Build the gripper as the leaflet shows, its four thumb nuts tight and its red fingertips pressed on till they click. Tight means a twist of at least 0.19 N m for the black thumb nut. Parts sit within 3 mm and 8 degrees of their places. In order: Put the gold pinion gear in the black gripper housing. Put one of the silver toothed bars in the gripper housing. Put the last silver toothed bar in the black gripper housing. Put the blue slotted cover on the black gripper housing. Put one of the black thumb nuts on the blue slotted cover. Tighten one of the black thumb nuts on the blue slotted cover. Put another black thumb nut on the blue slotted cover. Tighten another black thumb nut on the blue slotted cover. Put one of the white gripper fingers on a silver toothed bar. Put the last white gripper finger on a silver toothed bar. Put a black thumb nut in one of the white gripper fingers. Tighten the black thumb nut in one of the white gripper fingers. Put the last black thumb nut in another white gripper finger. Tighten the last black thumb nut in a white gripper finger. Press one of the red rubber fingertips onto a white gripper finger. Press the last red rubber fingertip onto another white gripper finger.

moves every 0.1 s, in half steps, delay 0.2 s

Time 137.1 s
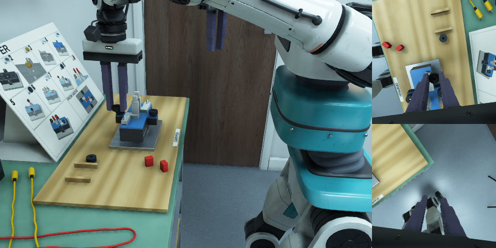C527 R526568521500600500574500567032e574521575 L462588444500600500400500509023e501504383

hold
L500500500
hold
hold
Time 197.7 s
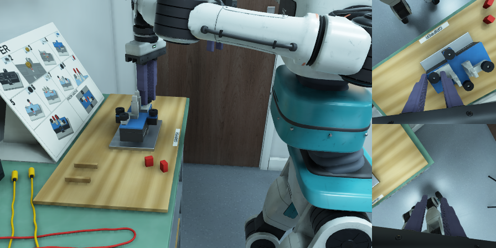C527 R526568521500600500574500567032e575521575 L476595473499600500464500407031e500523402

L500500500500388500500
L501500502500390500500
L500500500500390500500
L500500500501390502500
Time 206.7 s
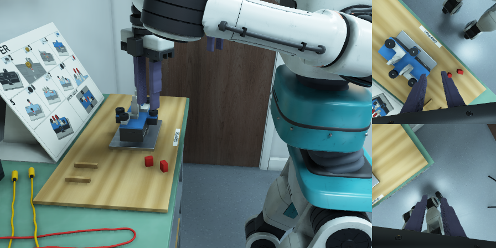C527 R526568521500600500574500567032e575521575 L481583436500600501582500442034e500514365

L507576448499404498500
L505582463500414500500
L504568481500436500500
L502548492500462500500
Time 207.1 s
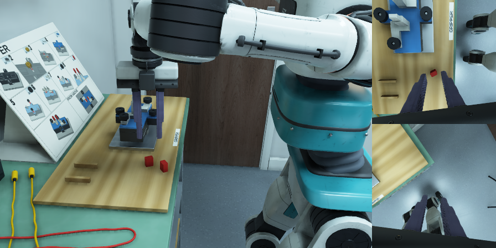C527 R526568521500600500574500567032e575520575 L483598423501600500599499515034e502518352

L499524498500482500500
hold
L501500502
hold
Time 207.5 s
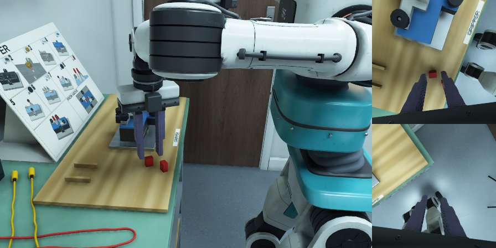C527 R526568521500600500574500567032e575520575 L483607421500600501592499540034e503523350

L500500500
hold
L497506499
L496518501
L497526502
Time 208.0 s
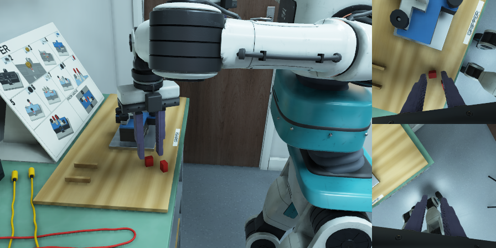C527 R526568521500600500574500567032e575520575 L483607421500600501592499539034e502523350

L498526501
L500518500
L500510500
hold
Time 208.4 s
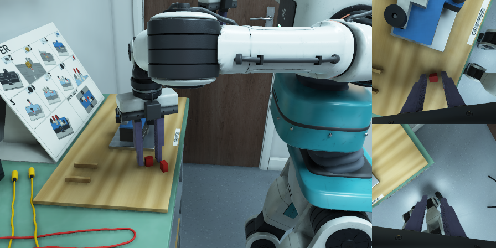C527 R526568521500600500574500567032e575520575 L482613421501600500592499539034e502525351

hold
L500500500498500501466
hold
L500500500500500500500
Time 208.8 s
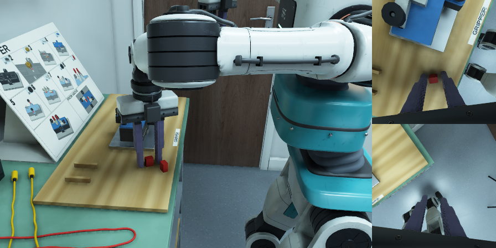C527 R526568521500600500574500567032e575520575 L482613421500600500592499539034e502526351

hold
hold
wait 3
L500474500500502500500
L499444503500504500500
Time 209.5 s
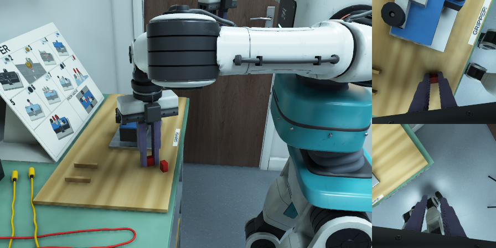C527 R526568521500600500574500567032e575520575 L482613421500600500592500539018e502526351

L496416512500512500500e503458505
L491400523500522500500e502446518
L485400539499528498500e495456537
L478414555499530498500e490466554
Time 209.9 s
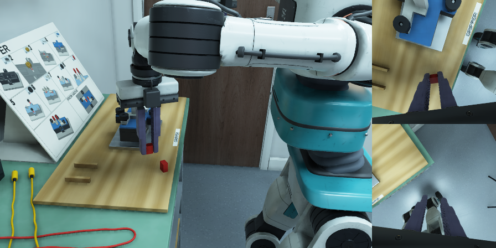C527 R526568521500600500574500567032e575521575 L482602422500600500594500535018e502520351

L473434572500530500500
L467450586500530500500
L465470592500528500500
L465486590501524502500
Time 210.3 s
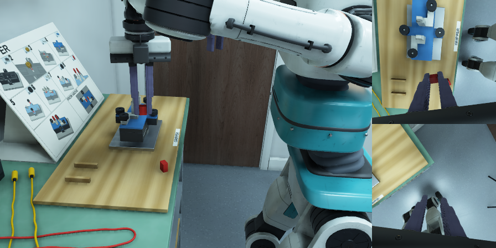C527 R526568521500600500574500567032e574521575 L477583434501600500599499513018e500512363

L476504566501516504500
L485514539501508504500
L491512515501504502500
hold
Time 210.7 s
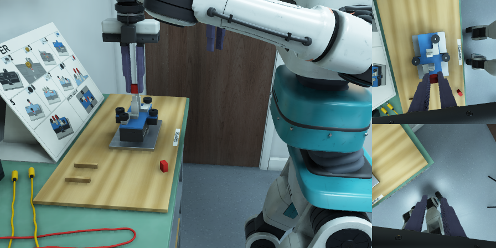C527 R526568522500600500574500567032e574521575 L471579452501600499600499495018e499512383

hold
hold
hold
L500502500
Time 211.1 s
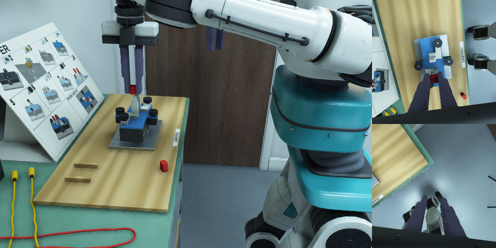C527 R526568521500600500574500567032e574521575 L469580454500600500600500493018e498513385

L503504501
L503508501
L500510500
L500512500
L500512500
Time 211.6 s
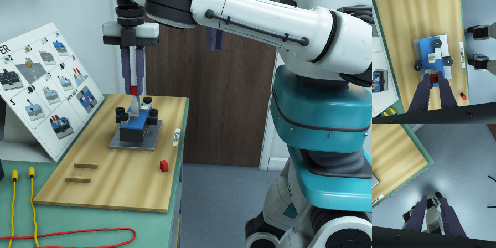C527 R526568521500600500574500567032e575521575 L470581454500600500600500493018e498514385

L500512500
L500510500
L499506498
hold
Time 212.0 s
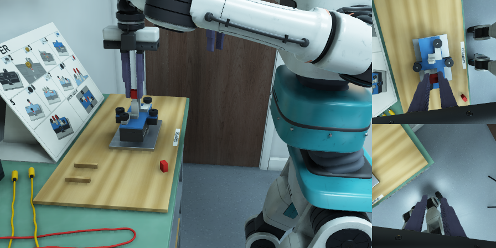C527 R526568521500600500574500567032e575521575 L470584454500600500600500493018e498515385

L500500500
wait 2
L500506500
L500512500
L500512500
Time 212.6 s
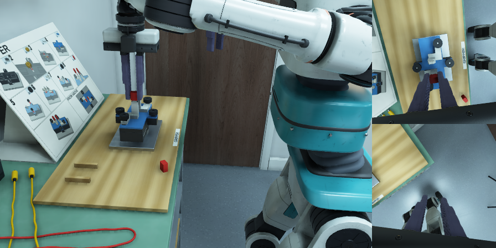C527 R526568521500600500574500567032e575521575 L470585454500600500600500493018e498515385

L500514500
L500518500
L500520500
hold
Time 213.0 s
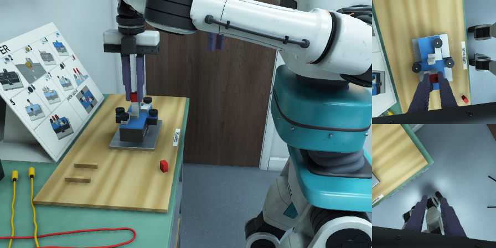C527 R526568521500600500574500567032e575521575 L470586454500600500600500493018e498516385

hold
L498512501
L498504501
L498498501
L499494503
